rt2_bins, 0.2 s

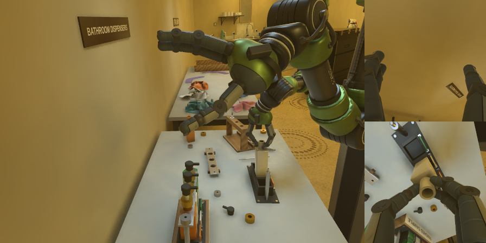R 270 -54 180, -6 5 -100, -89 44 8, 12, tips 0 -15 144, 12 16 146, -12 14 146. L 512 495 571, 96 28 -8, -25 64 -73, 126, tips 0 75 145, 12 -74 147, -12 -74 147. Base. Camera 465 862 653, 11 -92 -37, -99 -9 -7

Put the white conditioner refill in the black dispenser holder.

0 126 130 126 125 125 128 255 128 128 128 128 128 128 128 128 128 128 128 128 128 128 128 0 128 128 128 128 128 128 128 128 128 128 128 128
